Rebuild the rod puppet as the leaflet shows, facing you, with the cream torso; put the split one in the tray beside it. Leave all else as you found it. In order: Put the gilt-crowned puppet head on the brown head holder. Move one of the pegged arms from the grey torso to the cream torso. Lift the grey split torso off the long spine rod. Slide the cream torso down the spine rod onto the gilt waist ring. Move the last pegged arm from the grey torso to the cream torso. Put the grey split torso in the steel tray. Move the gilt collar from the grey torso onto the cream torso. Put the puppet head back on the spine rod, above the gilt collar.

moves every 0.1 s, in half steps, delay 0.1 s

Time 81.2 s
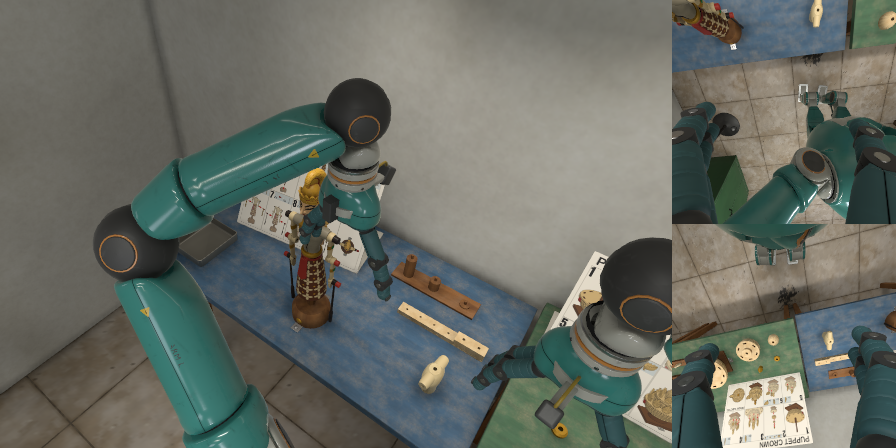C543 R566621304500600500431500572126t500425646i512574647m488574647e615599260 L511618358499600500570500428126t500575645i512426647m488426647e448597343

hold
B500501500
B500503501
B500506501
B501510502
B501513503
B501516504
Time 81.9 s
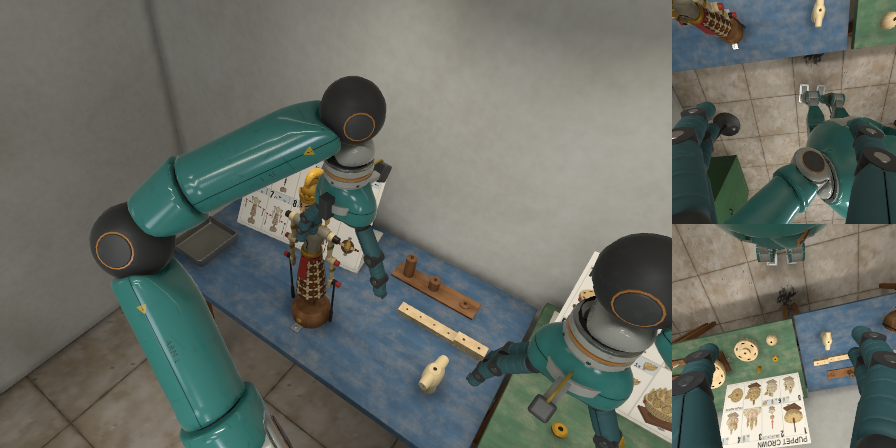C543 R565621306500600500430500572126t500425646i512574647m488574647e613599263 L509618359499600500570500429126t500575645i512426647m488426647e446597345

B501519504
B501521504
B501524505
B501526506
B502529507
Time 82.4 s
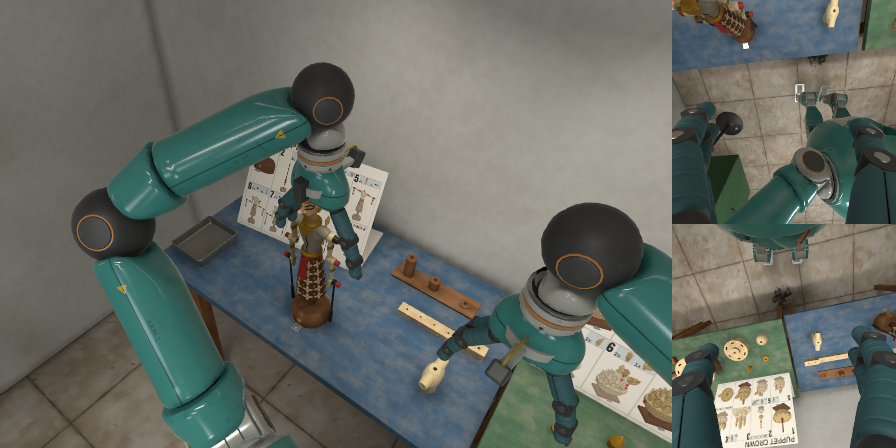C543 R557621314500600500429500571126t500425646i512574647m488574647e606599272 L500618368499600500571500430126t500575645i512426647m488426647e438597352

B502531507
B502533507
B502534507
B502536508
B502537508
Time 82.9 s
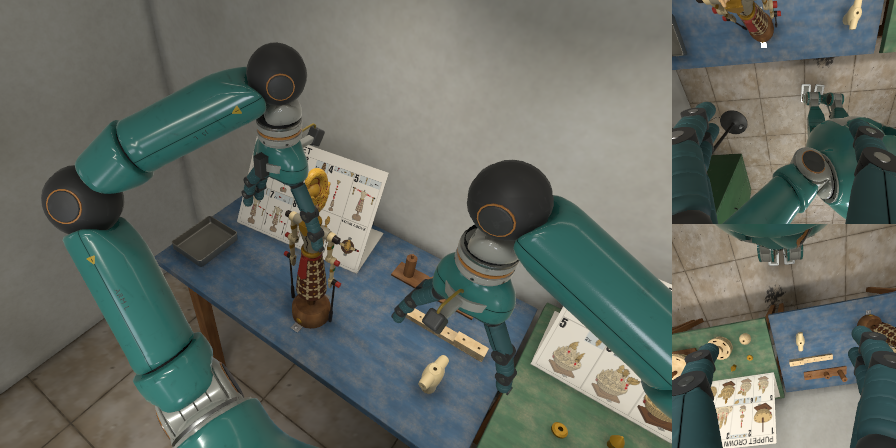C543 R543621329500600500427500569126t500425646i512574647m488574647e594599288 L485618380499600500573500432126t500575645i512426647m488426647e424597362

B502538508
B502538509
B502539509
B502539509
B502539508
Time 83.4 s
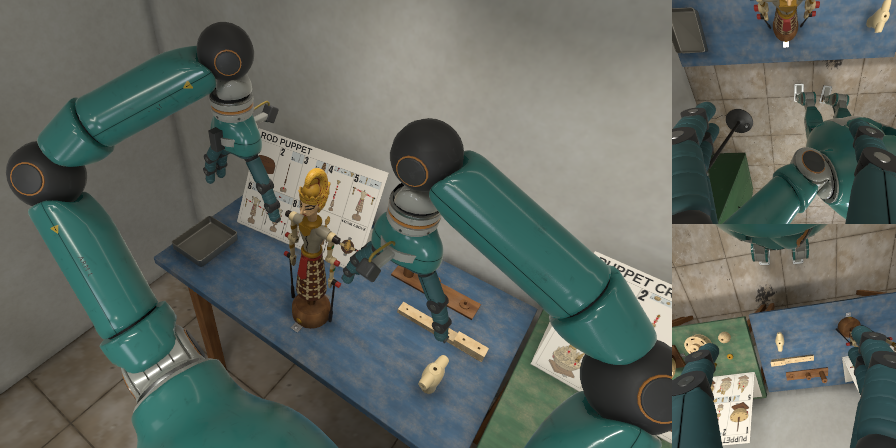C543 R527621345500600500425500566126t500425646i512574647m488574647e578599306 L467618395499600500575500434126t500575645i512426647m488426647e406597375

B502539508
B502538508
B502537509
B502536508
B501535508
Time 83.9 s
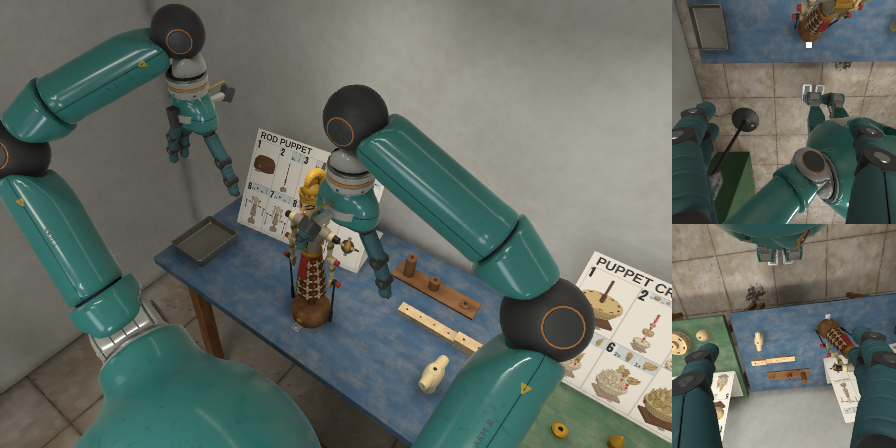C543 R510621361500600500423500564126t500425646i512574647m488574647e563599324 L448618409499600499577500437126t500575645i512426647m488426647e388597387

B501533507
B502531507
B502529506
B502527506
B501525505
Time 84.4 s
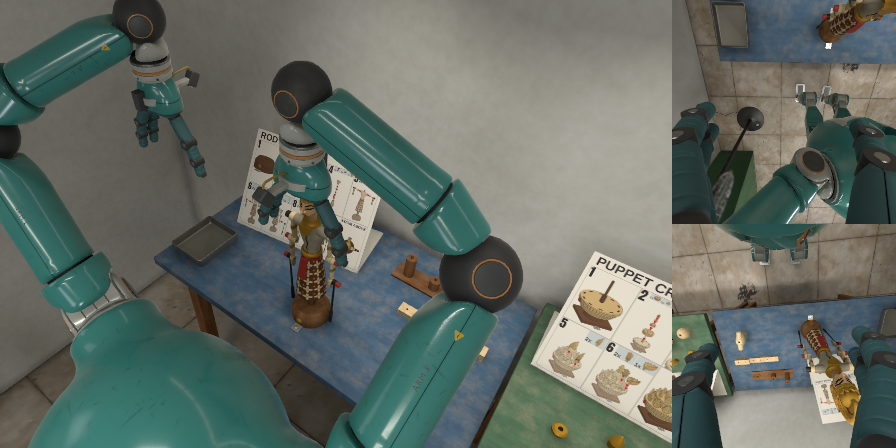C543 R495621374500600500421500562126t500425646i512574647m488574647e549599338 L432618420499600499579500439126t500575645i512426647m488426647e372597397

B501522505
B501519504
B501516504
B501513503
B501510502
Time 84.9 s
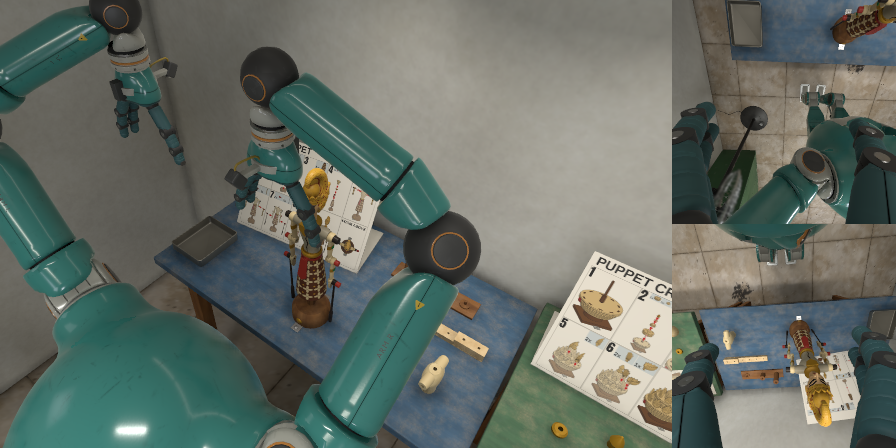C543 R485621383500600500420500560126t500425646i512574647m488574647e539599347 L421618427499600499580500440126t500575645i512426647m488426647e362597403

B500507501
B500504501
hold
hold
hold
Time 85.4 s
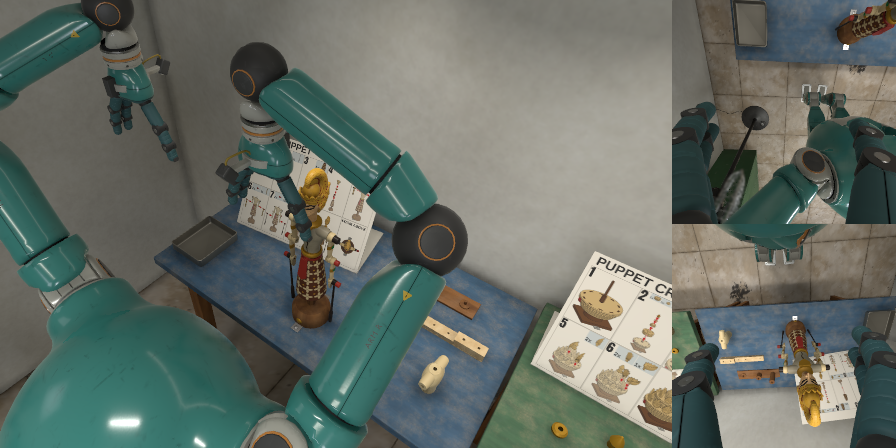C543 R482621385500600500420500560126t500425646i512574647m488574647e537599350 L418618429500600499580500441126t500575645i512426647m488426647e359597405

hold
hold
R505500509503504506500t500507500i500493500m500493500e511498487
R514502517509508513500t500512500i500488500m500488500e525496472
R524502524512512519500t500511500i500489500m500489500e539508472
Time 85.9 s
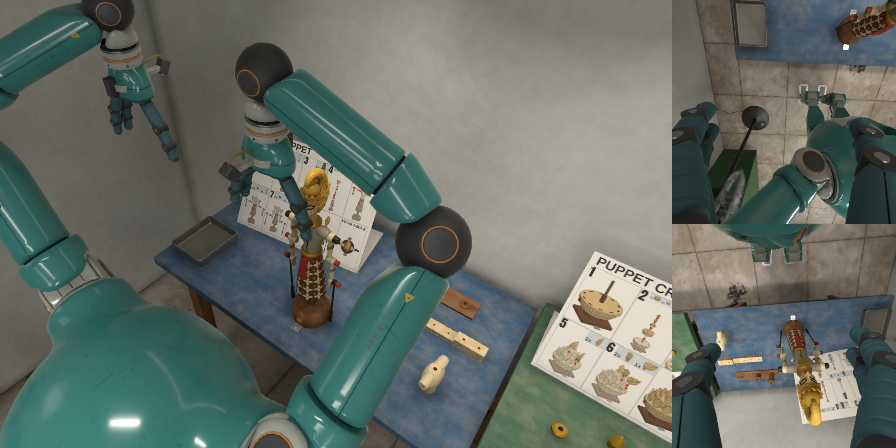C543 R483621386497600502421496562123t500429646i512569647m488569647e538598349 L418618429499600499580500441126t500575645i512426647m488426647e359597405

R529502531516514526500t500509499i500491499m500491499e549522475
R531502535515516528500t500506500i500496500m500496500
R531502533515518530500t500502500i500501500m500501500
R529502533513522529500t500503502i500494501m500494501
R529502531509522529500t500498500i500498500m500498500
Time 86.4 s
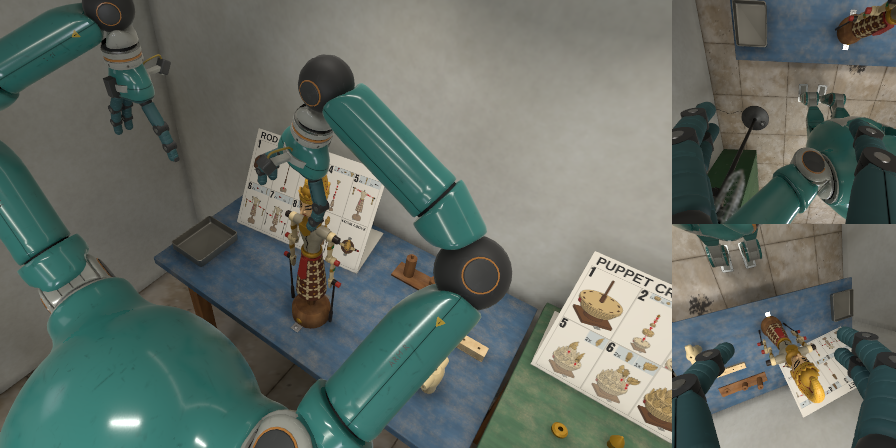C543 R490621395474595517436470570102t500441646i512560647m488560647e550604342 L418618430499600499580500441126t500575645i512426647m488426647e359597405

R527502529507522529500t500505500i500495500m500495500
R530504527507522529500t500518500i500487501m500487501
R530504525507522529500t500503500i500498500m500498500
R530502525505524529500t500494499i500505499m500505499
R528502523501524528500i500508499m500508499
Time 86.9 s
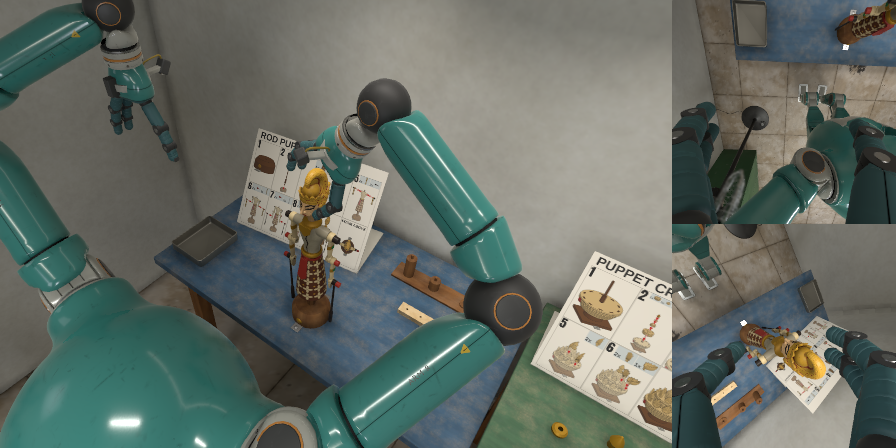C543 R497622403455584531463451579084t500449647i512550648m488550648e560613336 L418618429499600499580500441126t500575645i512426647m488426647e359597405

R526504523501522528500t500495499
R528504521501522530500
R528504519499522530500
R528506519499522530500
R526506519499522530500
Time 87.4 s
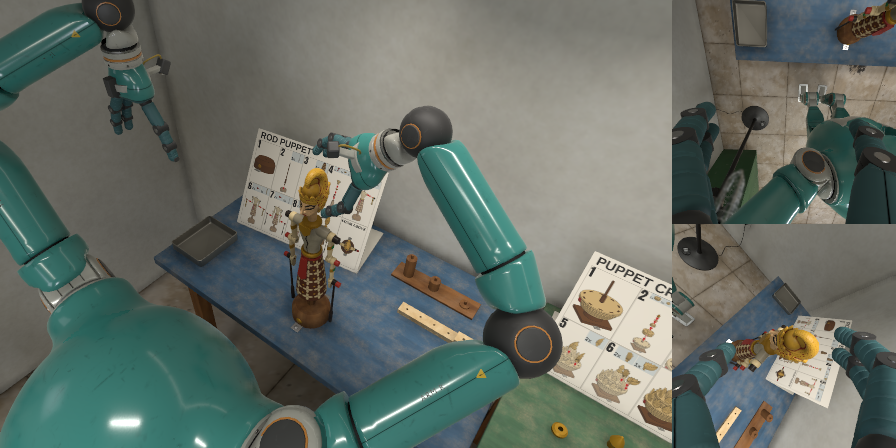C543 R505623409442569543495445583097t500442646i512557647m488557647e567621330 L418618429499600499580500441126t500575645i512426647m488426647e359597405

R527508517497520530500
R527508515495520530500
R525512512493520531500
R521514512493518531500
R519518510493516531500
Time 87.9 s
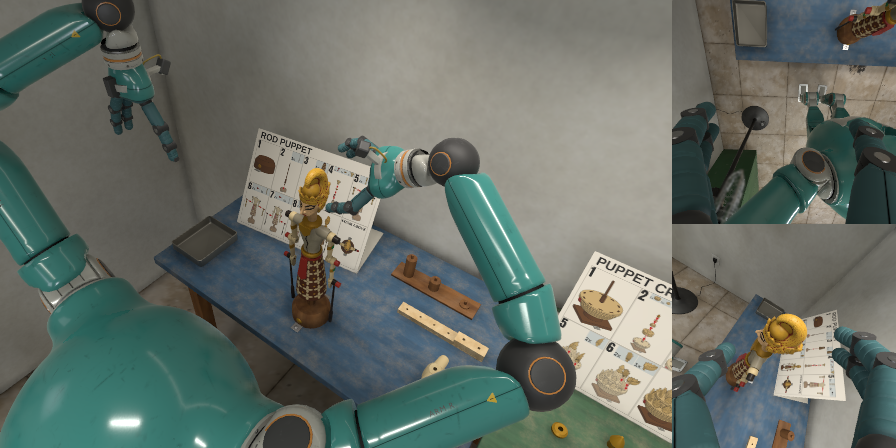C543 R511625414433553552527452583098t500442646i512557647m488557647e572630323 L418618429499600499580500441126t500575645i512426647m488426647e359597405

R517520510491514533500
R515524508489514533500
R511528507487512533500
R508532505487508533500
R506534505487508533500
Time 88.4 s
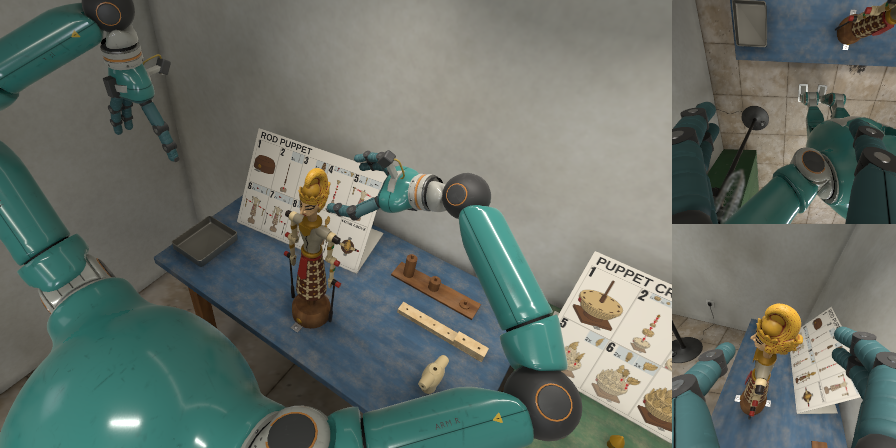C543 R515631416426537557550472582098t500442646i512557647m488557647e576638318 L418618429499600499580500441126t500575645i512426647m488426647e359597405

R506536505487508533500
R504534504487506533500e506554499
R502528504489504527500e506562501
R502522502492502519500e501550506
R500512502495500510500e500526504
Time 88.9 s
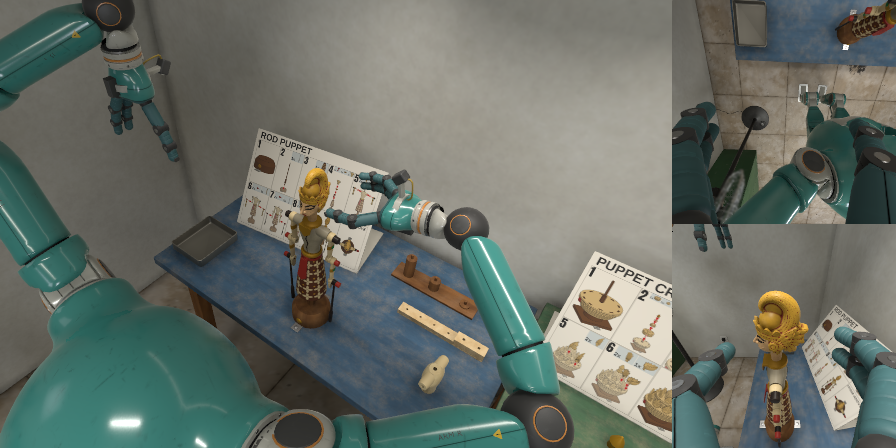C543 R516639417421522558559497581098t500442646i512557647m488557647e578651316 L418618429499600499580500441126t500575645i512426647m488426647e359598405

R500502500
hold
hold
R487502509500502500500
R474508518
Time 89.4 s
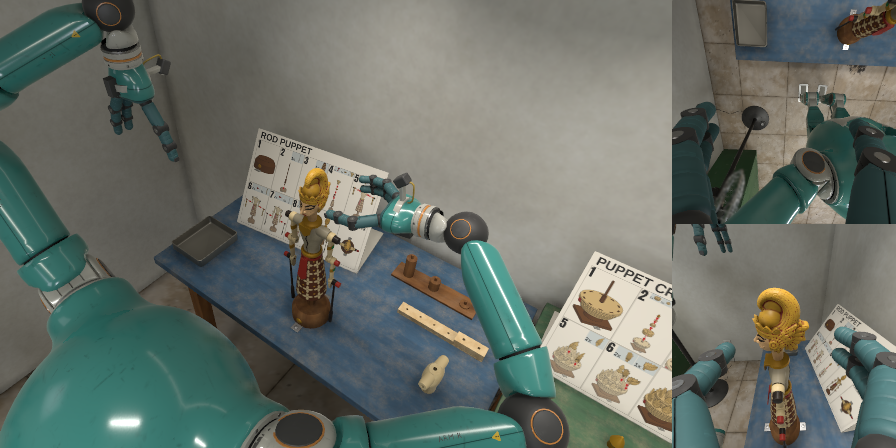C543 R516640417421521557559500581098t500442646i512557647m488557647e578655316 L418618429499600499580500441126t500575645i512426647m488426647e359597405

R461512524
R455514530
R453514534
R455514532
R465510525
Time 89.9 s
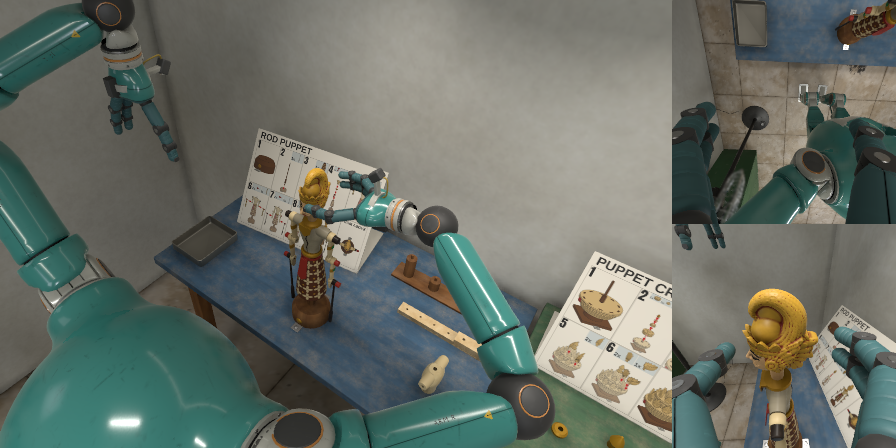C543 R505644425421521558559500581098t500442646i512557647m488557647e576655324 L418618429499600499580500441126t500575645i512426647m488426647e359597405

R476506516
R489502509
hold
hold
Rt500505500i500496500m500496500
Rt500506500
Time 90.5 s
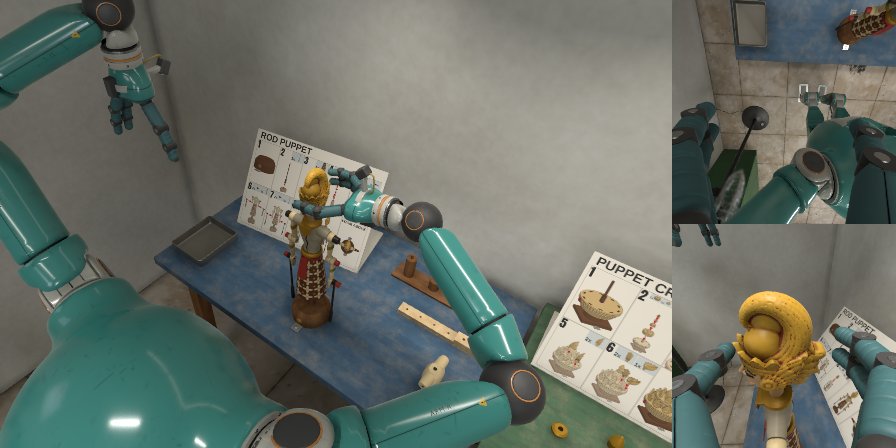C543 R500645428421521558559500581097t500442646i512557647m488557647e575655329 L418618429499600499580500441126t500575645i512426647m488426647e359597405

Ri500496500m500496500
Ri500496500m500496500
Ri500495500m500495500
Rt500501500
Rt500503500i500495500m500495500
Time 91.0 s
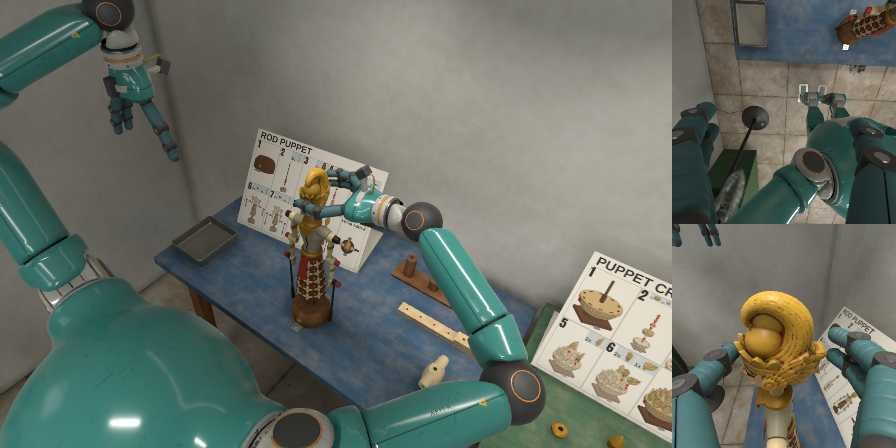C543 R500645428421521558559500581085t500448646i512550647m488550647e575655329 L418618429499600499580500441126t500575645i512426647m488426647e359597405

Rt500503500i500495500m500495500
Rt500504500i500495500m500495500
Rt500499500i500495500m500501500
Ri500495500m500501500
Ri500495500
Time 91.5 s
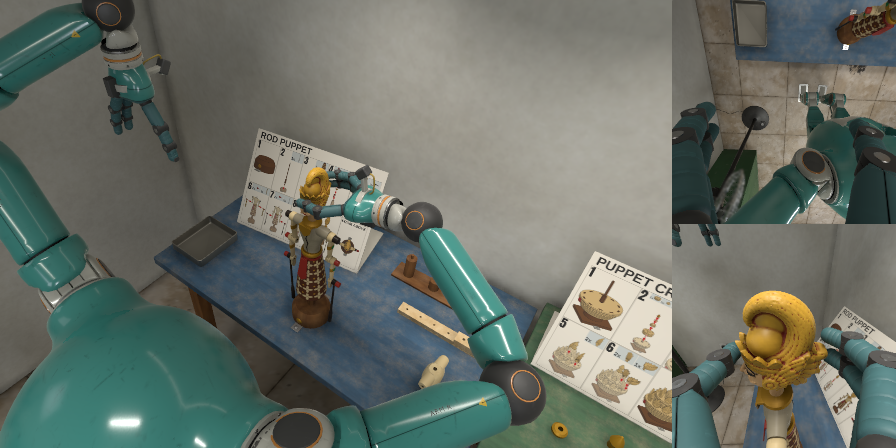C543 R500645428421521558559500581079t500449646i512543647m488547647e575655329 L418618429499600499580500441126t500575645i512426647m488426647e359597405

Ri500495500
Ri500495500
Ri500495500
Ri500495500
Ri500495500
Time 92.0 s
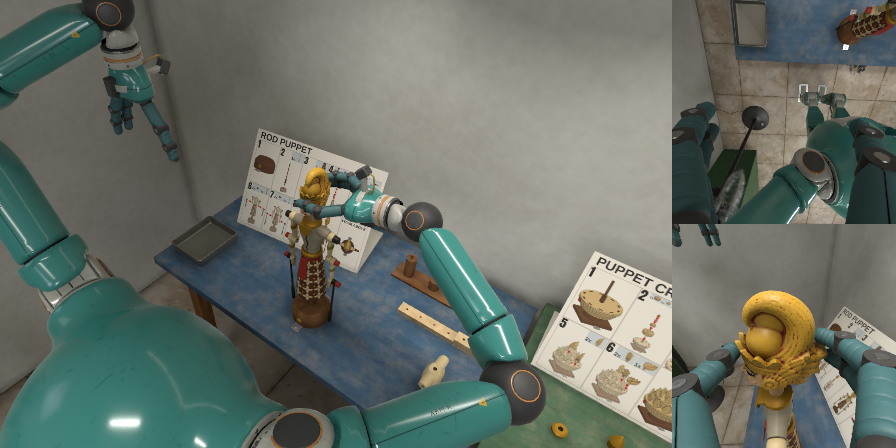C543 R500645428421521558559500581076t500448646i512536647m488547647e575655329 L418618429499600499580500441126t500575645i512426647m488426647e359597405

Ri500499500
Rt500509500i500496499m500496500
Rt500516500i500492499m500491500
Rt500520498i500488497m500487499
Ri500486497
R500496500i500485497m500487499
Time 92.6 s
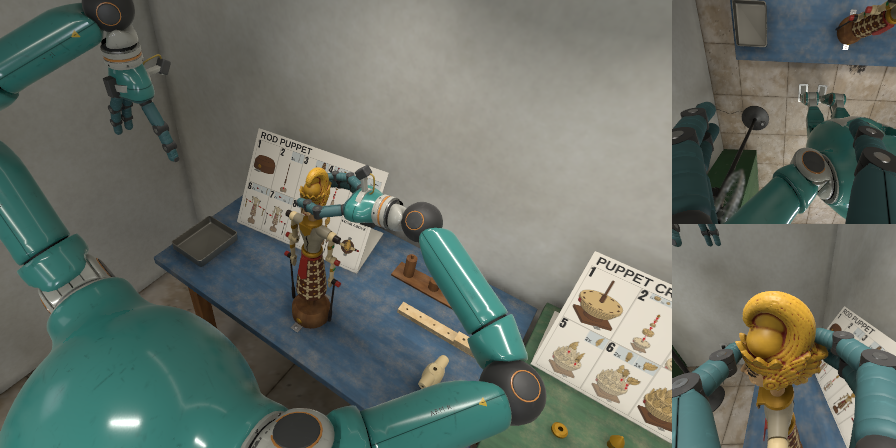C543 R500645428421521558559500581071t500452645i512535647m488546647e575655329 L418618429499600499580500441126t500575645i512426647m488426647e359597405

R500476500t500517499
R500458500e500470500
R500466500
hold
hold
